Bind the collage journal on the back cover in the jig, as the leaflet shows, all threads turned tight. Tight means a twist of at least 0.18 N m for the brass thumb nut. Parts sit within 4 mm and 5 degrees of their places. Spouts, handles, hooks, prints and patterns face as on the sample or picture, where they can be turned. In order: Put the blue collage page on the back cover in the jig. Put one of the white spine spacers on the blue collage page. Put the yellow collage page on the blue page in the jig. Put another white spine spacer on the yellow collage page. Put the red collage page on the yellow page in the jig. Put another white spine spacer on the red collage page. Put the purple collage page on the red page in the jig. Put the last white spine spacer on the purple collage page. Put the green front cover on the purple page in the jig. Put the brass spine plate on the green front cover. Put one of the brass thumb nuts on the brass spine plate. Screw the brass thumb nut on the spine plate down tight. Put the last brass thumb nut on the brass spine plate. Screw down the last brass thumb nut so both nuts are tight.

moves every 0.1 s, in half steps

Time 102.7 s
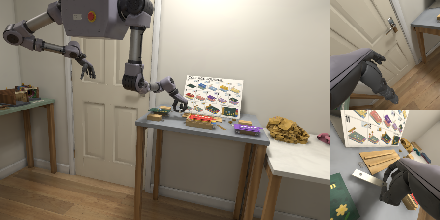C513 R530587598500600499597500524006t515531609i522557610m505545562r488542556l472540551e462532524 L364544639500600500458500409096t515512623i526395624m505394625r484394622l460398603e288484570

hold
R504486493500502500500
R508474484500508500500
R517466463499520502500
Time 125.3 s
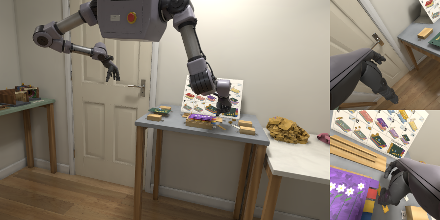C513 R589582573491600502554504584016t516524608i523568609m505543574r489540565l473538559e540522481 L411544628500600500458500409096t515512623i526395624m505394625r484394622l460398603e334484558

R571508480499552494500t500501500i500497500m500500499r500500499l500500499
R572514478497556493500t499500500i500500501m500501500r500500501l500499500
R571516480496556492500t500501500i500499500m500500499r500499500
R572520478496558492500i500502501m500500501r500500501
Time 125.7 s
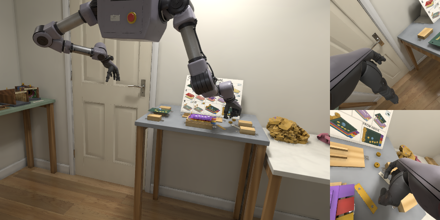C513 R604585569496600502582502557016t516525608i523567609m505544574r489540566l473537559e542523485 L411544628500600500458500409096t515512623i526395624m505394625r484394622l460398603e334484558

R570520482494556494500i500501500
R568526480494554494500
R562530483496548495500
R545534487497532498500
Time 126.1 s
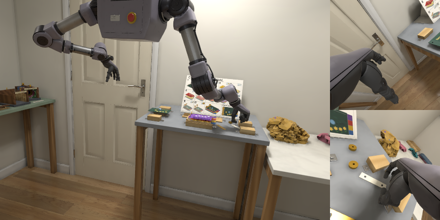C513 R618590565499600501597501524016t516525608i523568610m505544574r489540566l473537559e544525495 L411544628500600500458500409096t515512623i526395624m505394625r484394622l460398603e334484558

R523532494497514498500
R509522497498506499500
hold
hold
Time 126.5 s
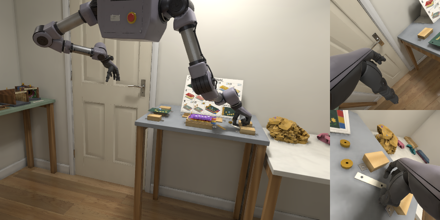C513 R620594564499600500598501520016t516525608i523568610m505544574r489540566l473537559e544525499 L411544628500600500458500409096t515512623i526395624m505394625r484394622l460398603e334484558

hold
hold
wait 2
R501512503
R499522504501498498500
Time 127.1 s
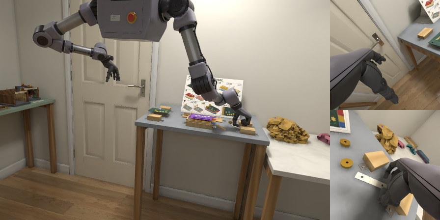C513 R620596564499600500598501520016t516525608i523568610m505544574r489540566l473537559e544525499 L411544628500600500458500409096t515512623i526395624m505394625r484394622l460398603e334484558

R499522504
R500516500
R500510500
hold
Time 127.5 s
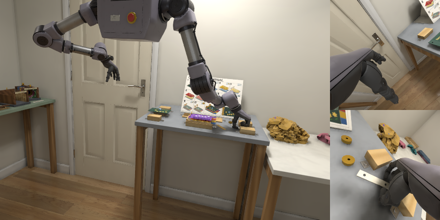C513 R620599565500600500598500521016t516525608i523568610m505544574r489540566l473537559e543526501 L411544628500600500458500409096t515512623i526395624m505394625r484394622l460398603e334484558

hold
Rt500501500i500498500
Rt500505500i500495500
hold
Ri500495500
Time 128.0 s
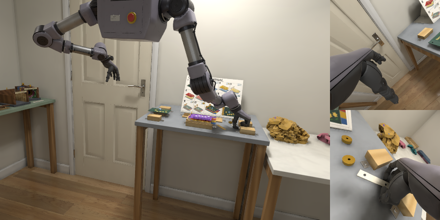C513 R620599565500600500598500521010t516529608i522563610m505544574r489540566l473537559e543526501 L411544628500600500458500409096t515512623i526395624m505394625r484394622l460398603e334484558

Ri500495500
Rt500501500i500495500
Rt500502500i500495500
Rt500503500i500495500
Rt500501500i500499499
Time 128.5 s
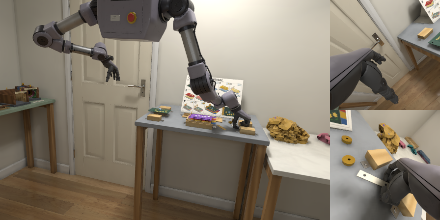C513 R620598565500600500598500521006t516530609i522558610m505544574r489540566l473537559e543526501 L411544628500600500458500409096t515512623i526395624m505394625r484394622l460398603e334484558

Rt500503498i500497497m500500498r500500498l500501499
Ri500497497m500500497r500500497l500500498
Rt500505498i499495498m500500497l500500497
Rm500500497r500500497
Rt501506499i500494498m500500497r500500497l500500498
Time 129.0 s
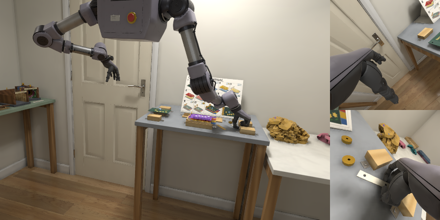C513 R620598565500600500598500521005t515530608i522558609m505544570r489540562l473537556e543526501 L411544628500600500458500409096t515512623i526395624m505394625r484394622l460398603e334484558

Rt501507498m500500497l500501498
R500500500i499493497m500500497r500500497
R500494500t501508497m500500497l500501498
R500486500
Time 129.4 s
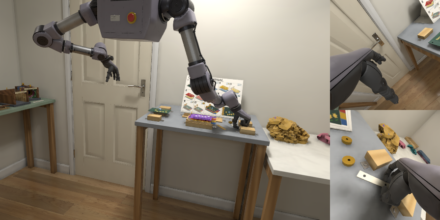C513 R620598565500600500598500521005t515531608i522558610m505544567r489540559l473538554e543526501 L411544628500600500458500409096t515512623i526395624m505394625r484394622l460398603e334484558

R500470500i499492496m500500497r500501498l500501498
R501458498
R501454498
R500460500m500501498r500501499l500501498
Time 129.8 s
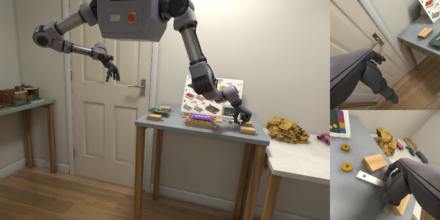C513 R620589565500600500598500521005t515531608i522557610m505544564r488541557l472539552e545525497 L411544628500600500458500409096t515512623i526395624m505394625r484394622l460398603e334484558

R499474502
hold
Rr500501499
hold
hold
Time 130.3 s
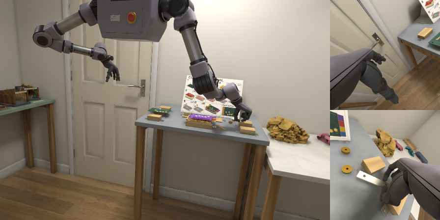C513 R620587565500600500598500521006t515531608i522557610m505545563r488543556l472540551e545524496 L411544628500600500458500409096t515512623i526395624m505394625r484394622l460398603e334484558

R500486500
R500474500
R501478498
hold
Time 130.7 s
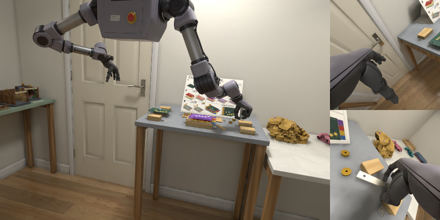C513 R620583565500600500598500521006t515531608i522557610m505545563r488543556l472540551e546524494 L411544628500600500458500409096t515512623i526395624m505394625r484394622l460398603e334484558

R500500500
hold
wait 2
B500504502
B499514507
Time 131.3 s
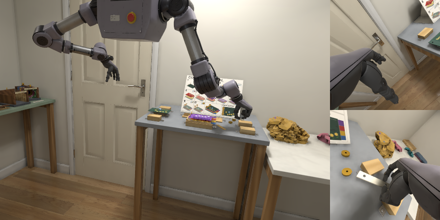C513 R619583565500600500598500521006t515531608i522557610m505545563r488543556l472540551e546523495 L410544628500600500458500409096t515512623i526395624m505394625r484394622l460398603e334484558

B497528514
B495543521
B494554527
B493561530
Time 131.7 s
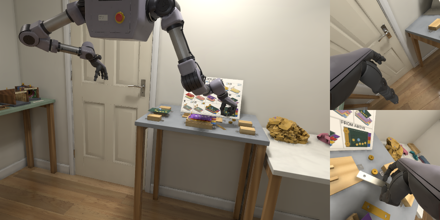C513 R598584582500600500596500528006t515531608i522557610m505545563r488543556l472540551e533523505 L385544630500600500464500407096t515512623i526395624m505394625r484394622l460398603e317484556

B493561531
B494559530
B494553527
B495544522
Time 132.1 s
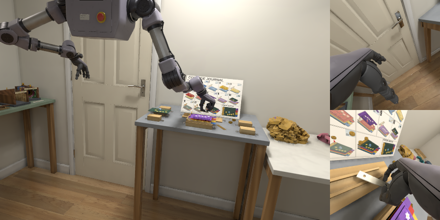C513 R570584601500600500594500535006t515531608i522557610m505545563r488543556l472540551e511524519 L354544631500600500472500404096t515512623i526395624m505394625r484394622l460398603e291484551

Rt502508497i499492495 B497531516
B499515508
hold
hold
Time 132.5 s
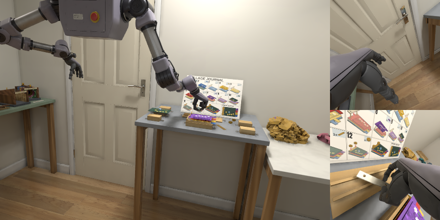C513 R563584605500600500593500537006t515530609i522557610m505545563r488543556l472540551e503524523 L347544631500600500474500403096t515512623i526395624m505394625r484394622l460398603e282484549

hold
hold
hold
R495486489500504500500
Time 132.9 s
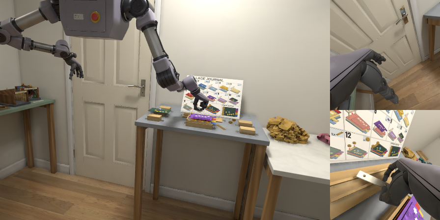C513 R563583604500600500593500537006t515530609i522557610m505545563r488543556l472540551e503524523 L347544631500600500474500403096t515512623i526395624m505394625r484394622l460398603e283484549

R488474475500510500500
R480470451500526500500
R469474431499542502500
R462478417499554502500
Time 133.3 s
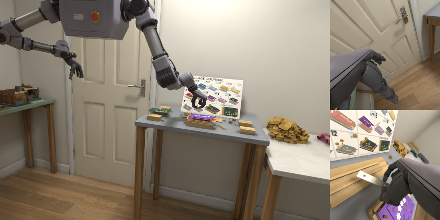C513 R558577593500600500599500516006t515530609i522557610m505545563r488543556l472540551e503522514 L347544631500600500474500403096t515512623i526395624m505394625r484394622l460398603e283484549

R459482410499558502500
R458486407499560502500
R459490410499558502500
R459494410499556502500
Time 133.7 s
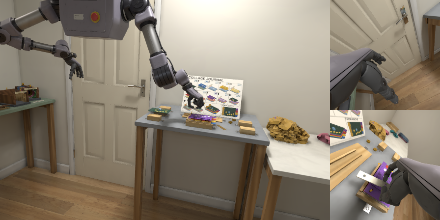C513 R550574575499600501597501475006t515530609i522557610m505545563r488543556l472540551e499520504 L347544631500600500474500403096t515512623i526395624m505394625r484394622l460398603e283484549

R464502421497546501500
R474514445497530501500
R486522471499514502500
R495518489
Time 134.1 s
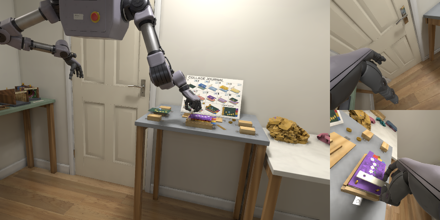C513 R545577565499600500590501457006t515530609i522557610m505545563r488543556l472540551e496519498 L347544631500600500474500403096t515512623i526395624m505394625r484394622l460398603e283484549

R499510494
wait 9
R502500501
hold
hold
R501500498
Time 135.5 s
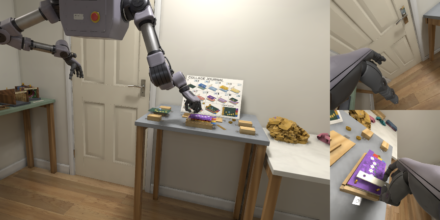C513 R545578564499600500590501457006t515530609i522557610m505545563r488543556l472540551e496519498 L347544631500600500474500403096t515512623i526395624m505394625r484394622l460398603e283484549

hold
R500500500
R497502505501500498500
R494502508
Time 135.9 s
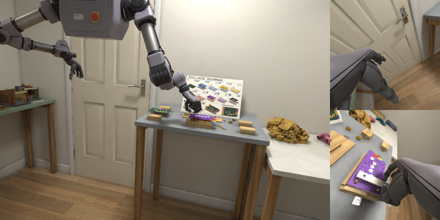C513 R545578564499600500591501457006t515530609i522557610m505545563r488543556l472540551e495519498 L347544631500600500474500403096t515512623i526395624m505394625r484394622l460398603e283484549

R493502510499500497500t502509496
R493502510
R493504510
R494506508501500498500
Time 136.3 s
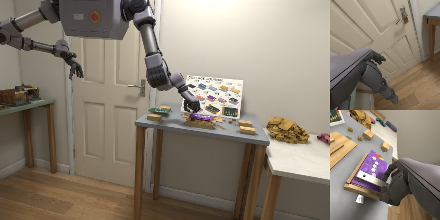C513 R544579566500600500590500457006t515530609i522557610m505545563r488543556l472540551e492521500 L347544631500600500474500403096t515512623i526395624m505394625r484394622l460398603e283484549

R494508508
R497510505
R499510502
R501510498
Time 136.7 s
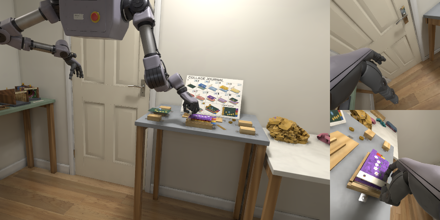C513 R543581568501600501591499457006t515530609i522557610m505545563r488543556l472540551e490523502 L347544631500600500474500403096t515512623i526395624m505394625r484394622l460398603e283484549

R500510500
R500510500
R500510500
R500510500
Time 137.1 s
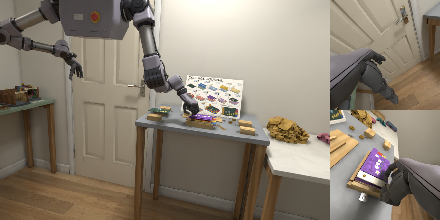C513 R543583568501600501591499458006t515530609i522557610m505545563r488543556l472540551e489523502 L347544631500600500474500403096t515512623i526395624m505394625r484394622l460398603e283484549

R500510500
hold
hold
hold
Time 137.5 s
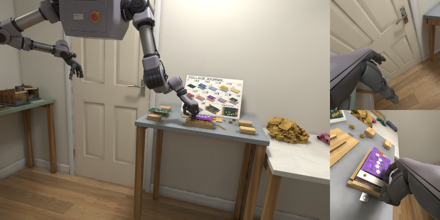C513 R543584568501600501591499458006t515530609i522557610m505545563r488543556l472540551e489523503 L347544631500600500474500403096t515512623i526395624m505394625r484394622l460398603e283484549

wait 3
R497502501500498500500
hold
R497500501499498502500
hold
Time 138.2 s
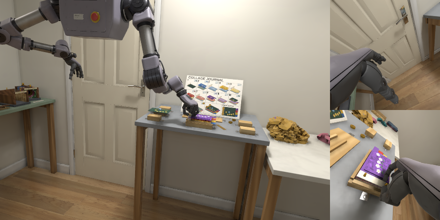C513 R543584568501600501591499459006t515530609i522557610m505545563r488543556l472540551e489523502 L347544631500600500474500403096t515512623i526395624m505394625r484394622l460398603e283484549

R500500500
hold
hold
hold
Rt502504498i500496498
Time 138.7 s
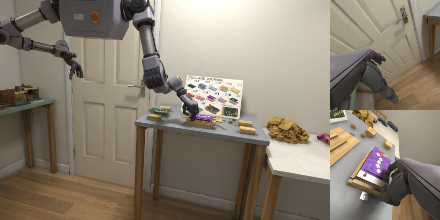C513 R543584568501600500591500459006t515530609i522557610m505545563r488543556l472540551e489523503 L347544631500600500474500403096t515512623i526395624m505394625r484394622l460398603e283484549

Rt500499500i500500501
Ri500501500
hold
Rt500498500i501503499m500500502r500499502l500499501
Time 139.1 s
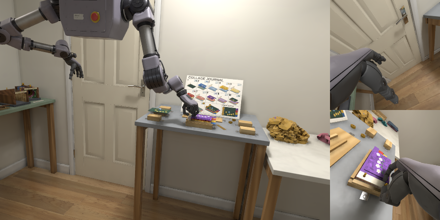C513 R543584568501600500591500459007t516530609i522558610m505545563r488543556l472540551e489523503 L347544631500600500474500403096t515512623i526395624m505394625r484394622l460398603e283484549

Rt500495500i501507500m500499506r500499505l500499504
Rt500494500i501509499m500498507r500499505l501498506
Rt500496500i501507500m500499507r500499505l500498506
Rt500499500i500503500m500500506r500499505l500499504
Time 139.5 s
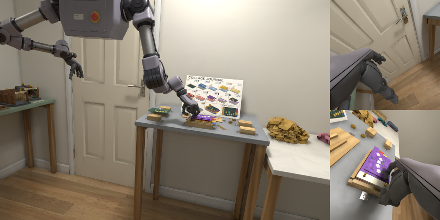C513 R543584568501600500591500459015t516524608i523566609m505543570r488541561l473538556e489523503 L347544631500600500474500403096t515512623i526395624m505394625r484394622l460398603e283484549

Rt500501500r500499504l500500503
Rr500499503
Rm500500501
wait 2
R500488500t500498500i500502500
